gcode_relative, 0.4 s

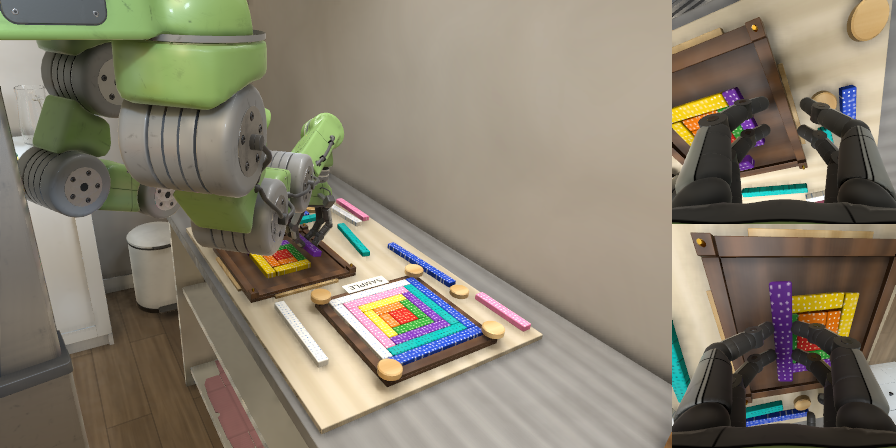R 484 189 72, -16 0 -99, -98 13 16, 16, tips 18 -17 146, 18 15 145, -18 16 145, -18 -17 146. L 432 340 77, 0 0 -100, 44 90 0, 34, tips 18 25 147, 18 -25 147, -18 -24 146, -18 25 147. Base. Camera -104 -652 594, 57 70 -42, 79 -61 5

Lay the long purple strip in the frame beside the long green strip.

T1 G91 G1 X10.5 Y12.9 Z-14.7 A0.2 B0.4 C-0.1 S1.6
T2 G91 G1 X0.0 Y0.0 Z0.0 A0.0 B0.0 C0.0 S33.6
